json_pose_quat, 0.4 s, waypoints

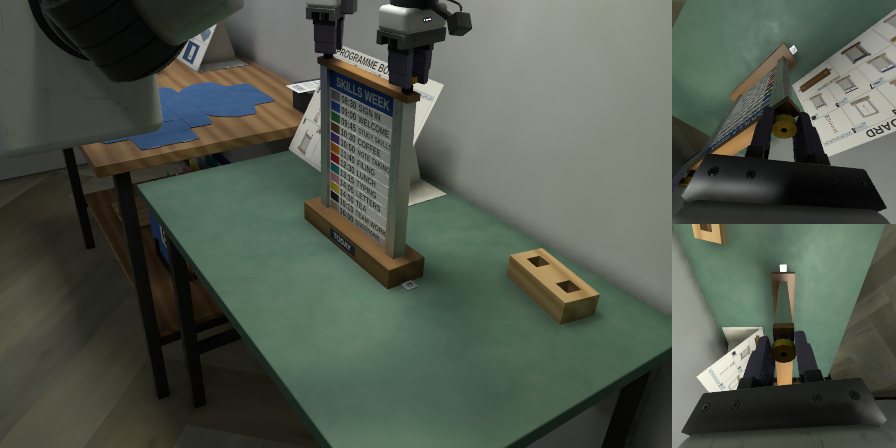R 474 -118 1087, 0 0 -100, -99 -17 0, 28. L 476 118 1088, 0 0 -100, 77 64 0, 27. Camera -94 -813 1337, 46 73 -50, 85 -53 1
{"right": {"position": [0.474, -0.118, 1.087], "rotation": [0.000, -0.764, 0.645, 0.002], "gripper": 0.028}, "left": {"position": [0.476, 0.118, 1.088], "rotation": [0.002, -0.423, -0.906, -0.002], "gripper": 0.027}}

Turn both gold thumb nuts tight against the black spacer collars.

{"right": {"position": [0.475, -0.119, 1.088], "rotation": [0.000, -0.782, 0.623, 0.002], "gripper": 0.037}, "left": {"rotation": [0.002, -0.398, -0.918, -0.002], "gripper": 0.038}}
